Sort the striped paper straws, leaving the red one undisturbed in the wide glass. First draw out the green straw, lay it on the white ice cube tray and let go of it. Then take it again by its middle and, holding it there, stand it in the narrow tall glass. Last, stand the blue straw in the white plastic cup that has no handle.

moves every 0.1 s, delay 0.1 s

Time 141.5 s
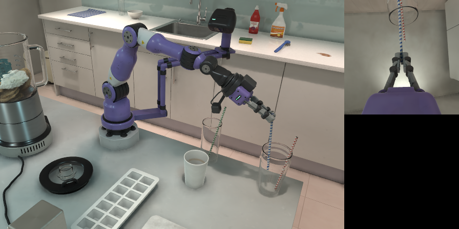C531 R566601419579555471538494592005

R483451504496501495500
R473463502499503500500
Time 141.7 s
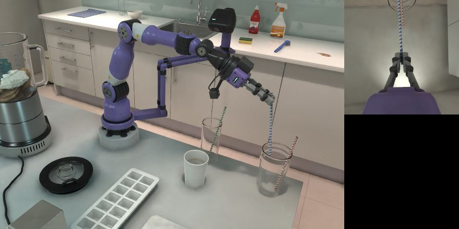C531 R563590420580551469539496592005

R463477499501505506500
R454497497503508512500
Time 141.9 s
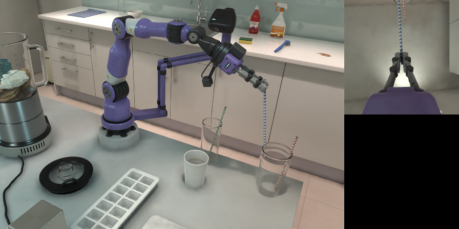C531 R557582421579552466541496591005

R449514496506509516500
R452525498507508516500
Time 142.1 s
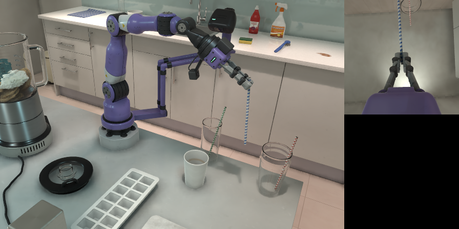C531 R546583420571560463547498588005

R459529501506507514500
R471524502504505510500
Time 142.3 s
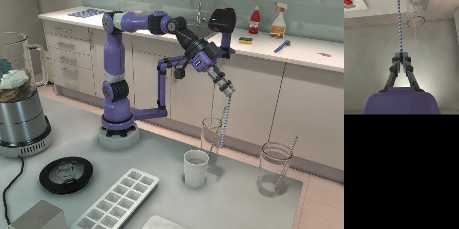C531 R536588420562569463552499585005

R482517502503503507500
R491509501
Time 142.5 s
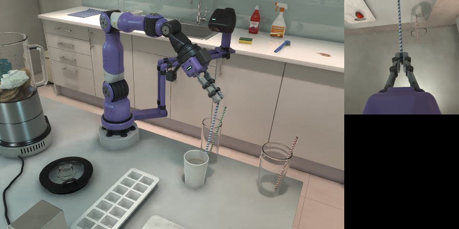C531 R530593421557573463555500584005

R497503500
hold
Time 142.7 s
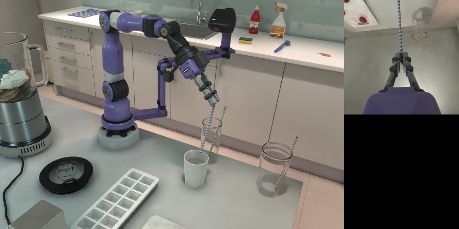C531 R529594421555575463555500583005

hold
R500505500
R500511500
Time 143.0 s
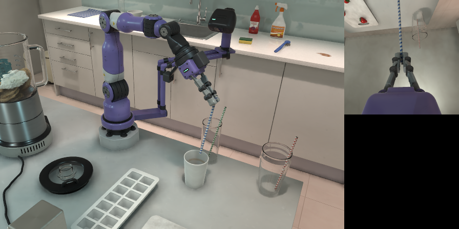C531 R529594421555575463555500583005

R501520500
R501528500501500500500
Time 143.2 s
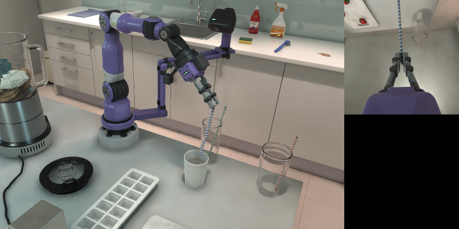C531 R529597421555575463555500583005

R500535500
R499538500
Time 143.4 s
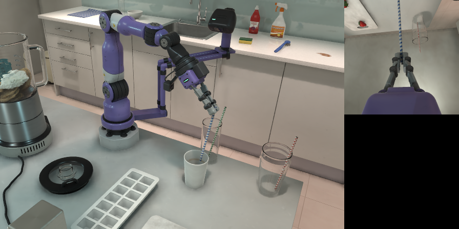C531 R529603421555575464555500583005

R499536501
R499530501
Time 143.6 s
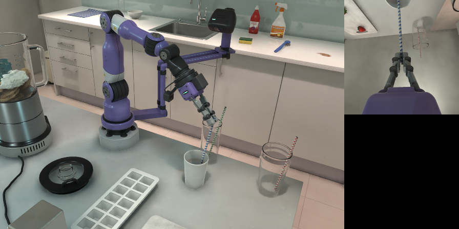C531 R529611421555575464555500583005

R499523501
R499515500
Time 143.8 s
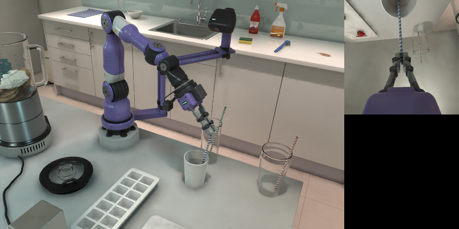C531 R529618421555575464555500583005

R500509500
R500506500
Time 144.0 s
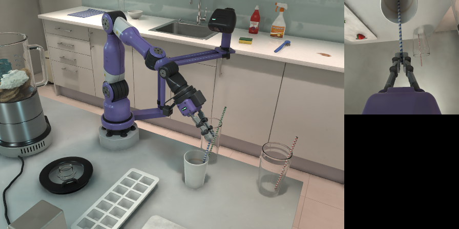C531 R529622421555575464555500583005

hold
hold
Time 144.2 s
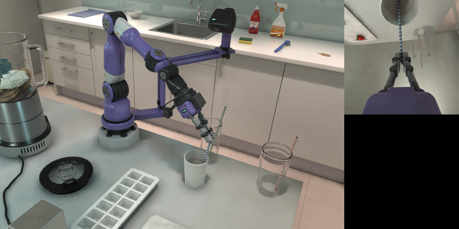C531 R529623421555575464555500583005

hold
R500500500500500500534
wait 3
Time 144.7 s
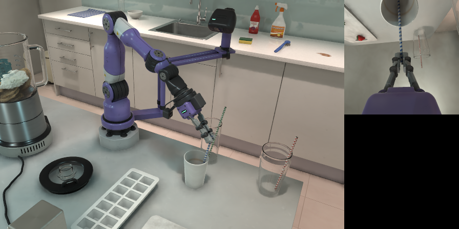C531 R529623421555575464555500583005

hold
hold
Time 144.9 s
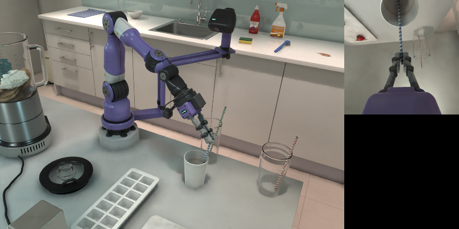C531 R529623421555575464555500583012

hold
hold
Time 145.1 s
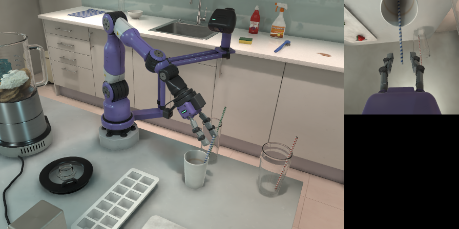C531 R529623421555575464555500583040

R499497501
R496493503
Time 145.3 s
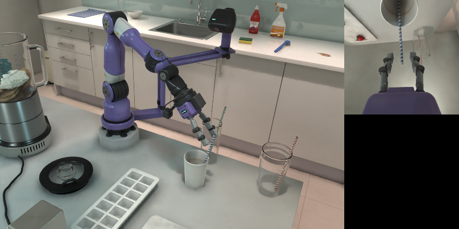C531 R529623421555575464555500583040

R492486505
R487478508
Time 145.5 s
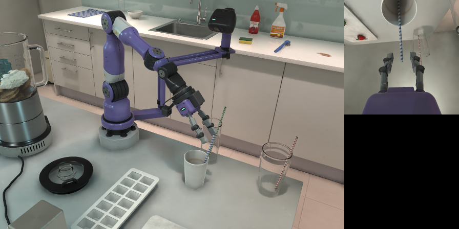C531 R527621422555575464555500583040

R484473511
R483472511
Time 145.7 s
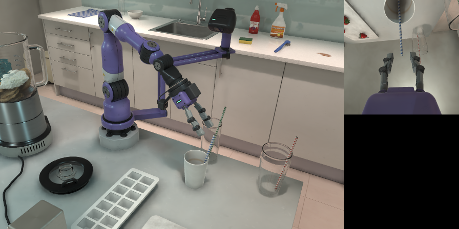C531 R524616424555575464555500583040

R486476509
R490483507
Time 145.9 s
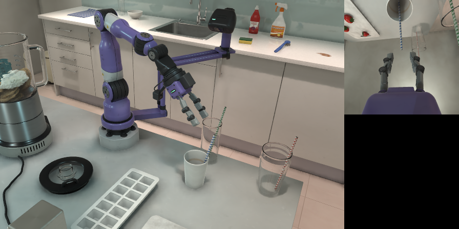C531 R521609427555575464555500583040

R494490504
hold
